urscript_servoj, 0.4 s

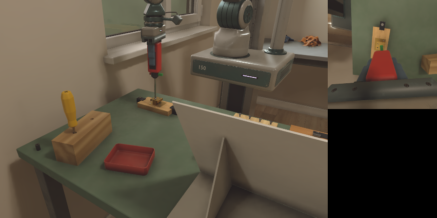R joints 8 16 -21 134 11 31 34, 368 -159 203, 0 0 -100, 95 30 0, 42. Torso joints 600. Base. Camera 1023 386 426, -71 -55 -45, -61 79 -1
servoj([0.1397, 0.2800, -0.3729, 2.3415, 0.1962, 0.5455, 0.5968])
rq_move(159)
set_torso([0.600])
set_base([0.000, 0.000, 0.0000])

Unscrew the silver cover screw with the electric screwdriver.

servoj([0.1433, 0.2923, -0.3683, 2.3454, 0.2032, 0.5296, 0.5901])
rq_move(181)
